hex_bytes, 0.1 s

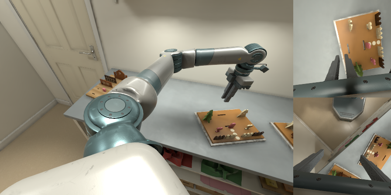R 517 304 87, 0 100 0, -36 0 93, 128. L 448 473 495, 1 100 0, 3 0 -100, 18. Base. Head 69 43. Camera 604, 0 68 73, 100 0 0

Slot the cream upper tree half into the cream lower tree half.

8008008008008008000006E07957ED7FB800832DC0800800800800800
